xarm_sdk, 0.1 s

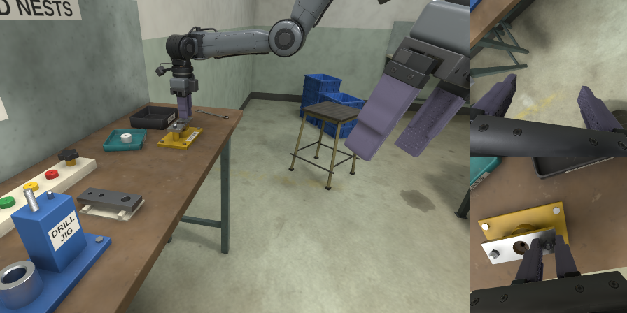R 390 -567 74, 0 0 -100, -72 -70 0, 22. L 426 129 250, 21 -22 -95, -98 -2 -22, 94. Camera 703 264 364, -47 -76 -46, -86 52 2
right.set_servo_cartesian([390.2, -566.5, 73.8, -179.8, 0.1, -45.6])
right.set_gripper_position(199)
left.set_servo_cartesian([425.8, 128.6, 249.8, -167.3, -12.7, -91.7])
left.set_gripper_position(850)

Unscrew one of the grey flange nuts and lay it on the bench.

right.set_servo_cartesian([390.4, -566.4, 73.8, -179.8, 0.1, -51.4])
right.set_gripper_position(244)
left.set_servo_cartesian([425.7, 128.6, 249.8, -167.3, -12.7, -91.6])
